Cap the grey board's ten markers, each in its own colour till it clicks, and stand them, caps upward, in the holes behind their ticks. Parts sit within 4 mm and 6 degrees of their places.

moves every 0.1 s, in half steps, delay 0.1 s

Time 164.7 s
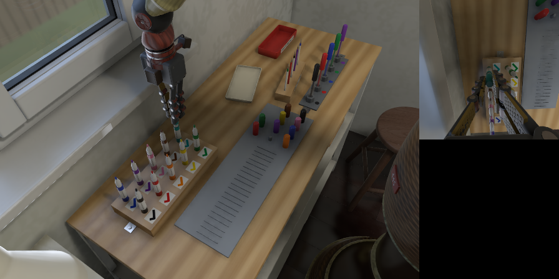C550 R465653407500600500583500444014e538512378

R502512499
hold
R502498499
R502492499
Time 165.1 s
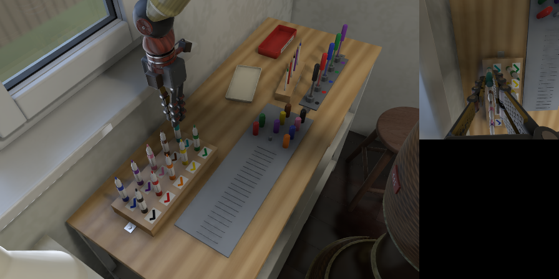C550 R465655407500600500583500444014e537514378

R502490499
hold
hold
hold
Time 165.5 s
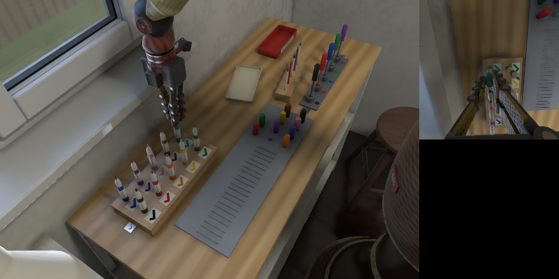C550 R465654407500600500583500444014e537514378

hold
hold
R503496501
R504494500
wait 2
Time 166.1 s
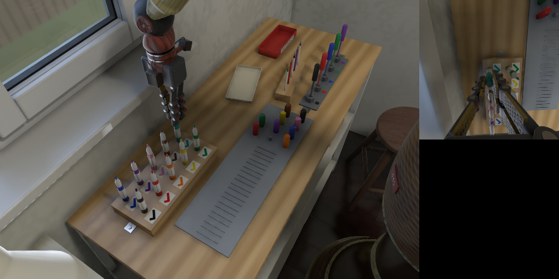C550 R465654407500600500583500444014e538513378

hold
R502498499500500500513
hold
hold
hold
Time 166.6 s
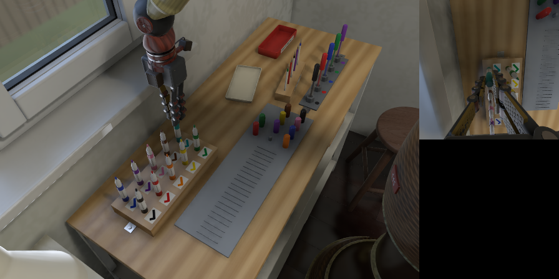C550 R465654407500600500583500444015e538513378

hold
hold
R502492499
R502466499
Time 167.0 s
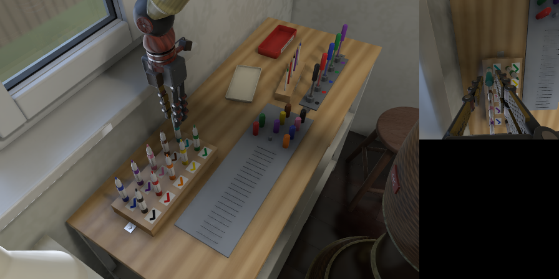C550 R465654407500600500583500444028e538513378

R509442501
R536440508
R571458513
R594474520
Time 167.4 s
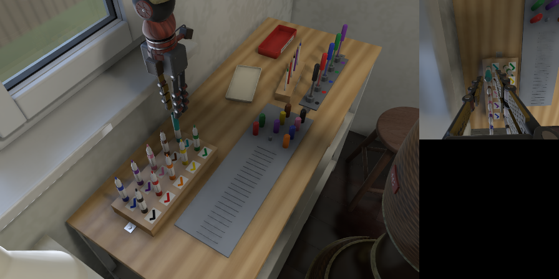C550 R470644408500600500583500444028e545502378

R605484522
R608494523
R609502525
R607510526
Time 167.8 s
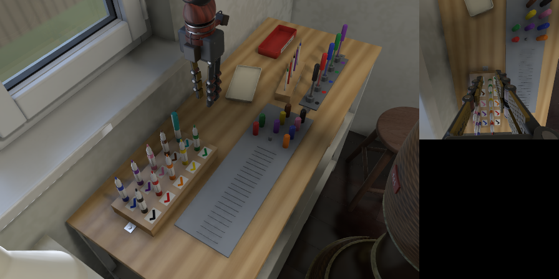C550 R492642413499600500583501444028e556492382

R605516527
R601526528
R599534532
R596542535
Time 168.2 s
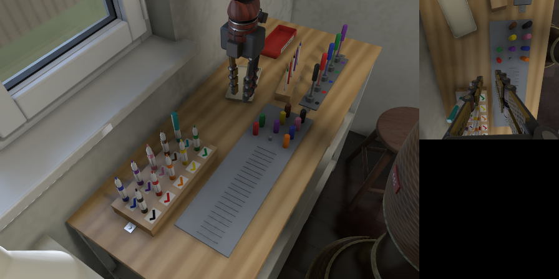C550 R515647420499600500583500444028e564490389

R590548537
R586552537
R583556536
R580560535
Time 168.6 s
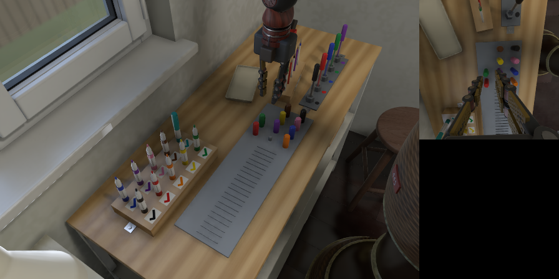C550 R532657428500600499583500444028e568494397

R573558532
R544536520
hold
hold
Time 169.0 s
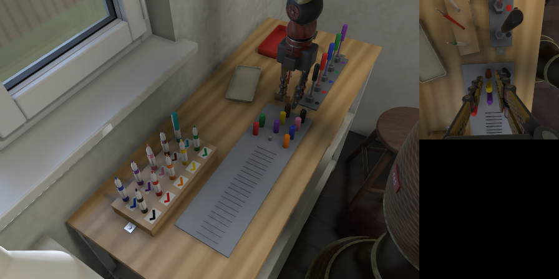C550 R547669435500600499583500444028e571502407

hold
R501496497
hold
R502504499
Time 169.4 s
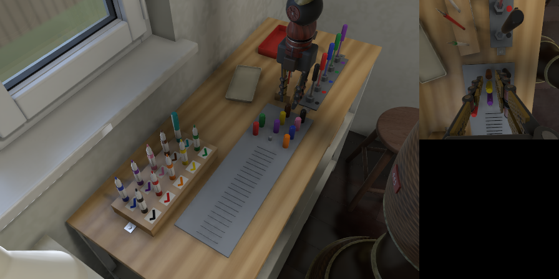C550 R546669434500600500583500444028e571501407

R500518500
R499530498
R499534498
R501528497
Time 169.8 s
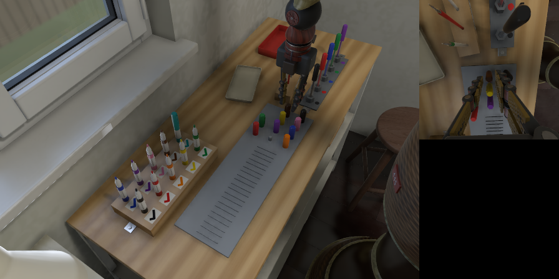C550 R546673435500600500583500444028e570505409

R504516498
R503506497
hold
hold
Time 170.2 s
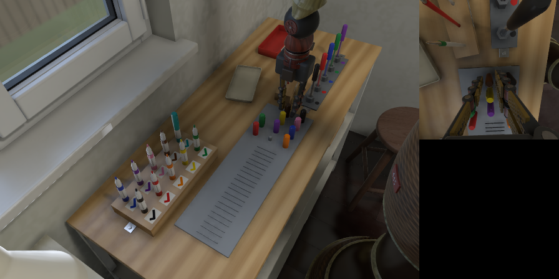C550 R546678435500600500583500444028e568509410

hold
R502498499500500500472
hold
hold
hold
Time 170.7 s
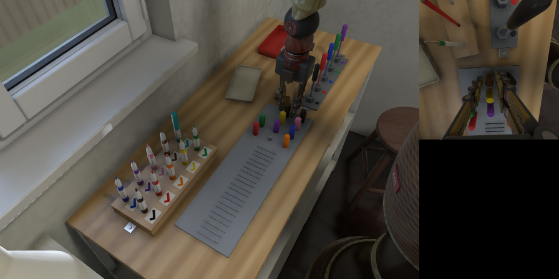C550 R546678435500600500583500444028e568509410

hold
R501496497
hold
hold
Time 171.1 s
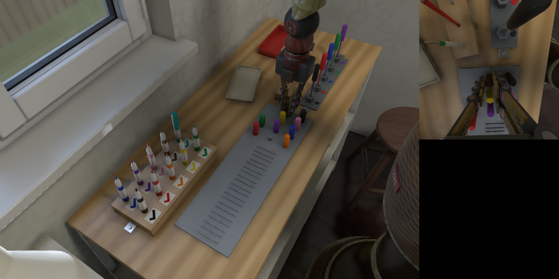C550 R546678435500600500583500444015e568509410

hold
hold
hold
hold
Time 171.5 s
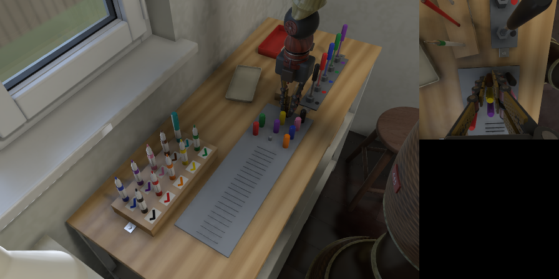C550 R546678435500600500583500444015e568509410

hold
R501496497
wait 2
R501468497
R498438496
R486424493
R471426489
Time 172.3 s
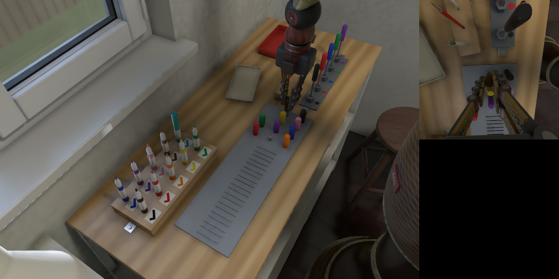C550 R545670434500600500583500444015e570504408

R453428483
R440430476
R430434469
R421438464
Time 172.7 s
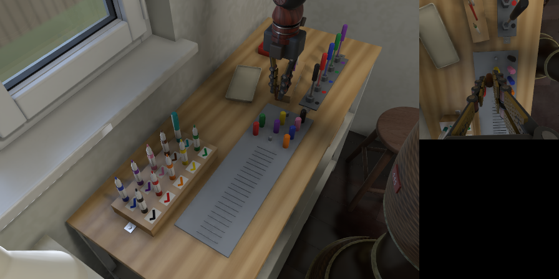C550 R532653429500600500583500444015e569491396

R418444461
R415450458
R412456457
R407462457
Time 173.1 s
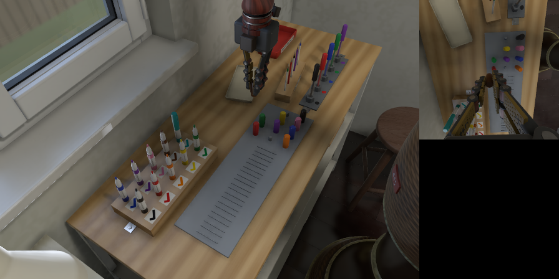C550 R516643422501600500583500444015e566488388

R407470455
R406476454
R404482454
R405490456
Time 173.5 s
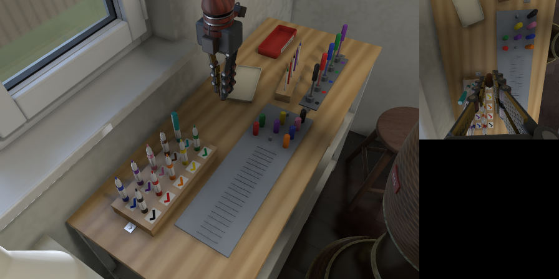C550 R494638412501600500583499444015e558490380

R403496457
R405500456
R408506459
R415510460
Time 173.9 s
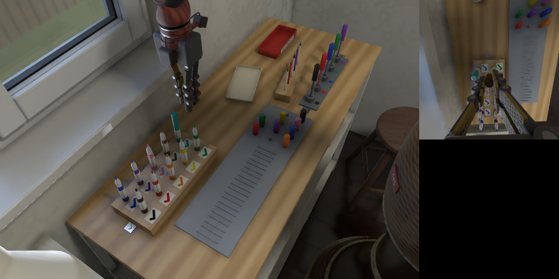C550 R470638401501600500583499444015e545500373

R424512465
R438512472
R468508486
R492500497
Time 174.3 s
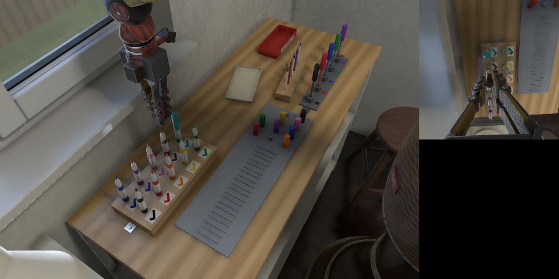C550 R457641395501600500583499444015e538507370

hold
hold
hold
hold
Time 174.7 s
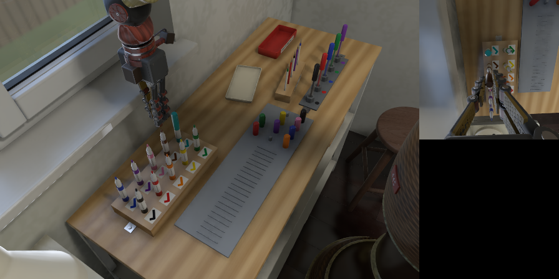C550 R457641395500600500583500444015e538508370

R501498502
R502498504
R503498503
hold
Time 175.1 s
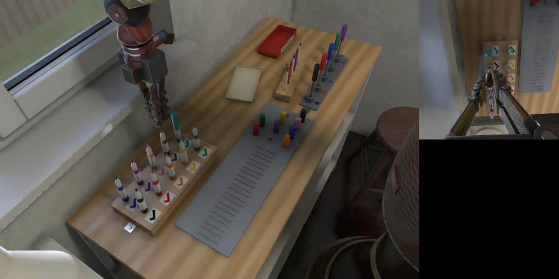C550 R457641395500600500583500444015e538508370

hold
hold
R504520500
R504544500
R504554500
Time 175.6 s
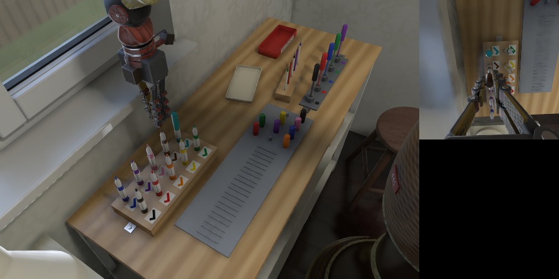C550 R457643395500600500583500444015e537509371

R501546502
R503532501
R504520500
R504510498
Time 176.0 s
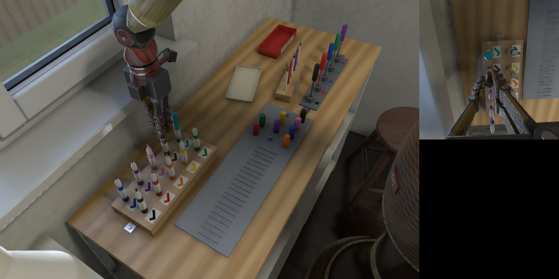C550 R457654396500600500583499444015e534517372

R504506498
R503498501
R503492501
R503490501
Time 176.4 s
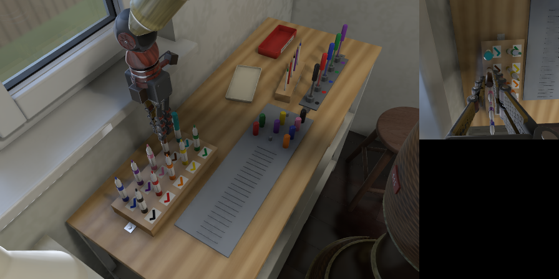C550 R457655395500600500583500444015e534517372

hold
hold
hold
hold
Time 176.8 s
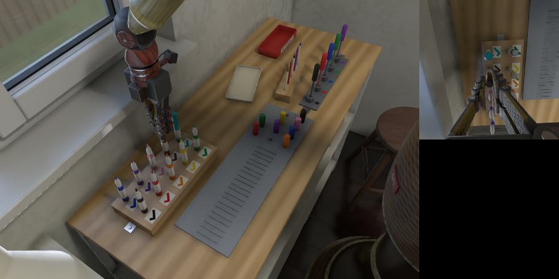C550 R457654396500600500583500444015e534516372

hold
R504496498
R504494498
hold
hold
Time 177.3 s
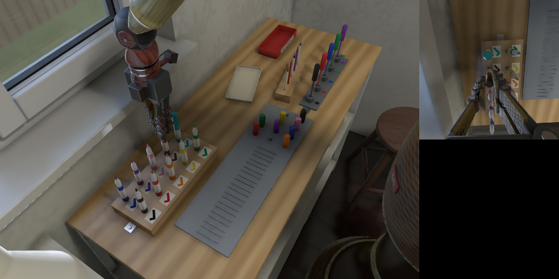C550 R457654395500600500583500444015e534516371

hold
R503496501500500500513
R503496501
hold
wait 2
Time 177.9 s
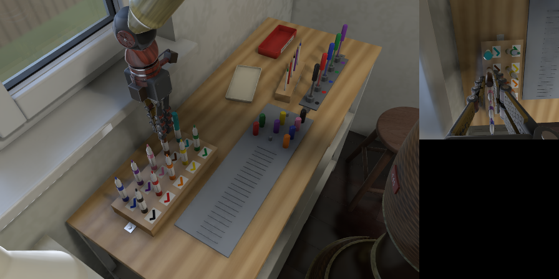C550 R457654395500600500583500444018e534516371

hold
R503492501
R503468501
R507444501
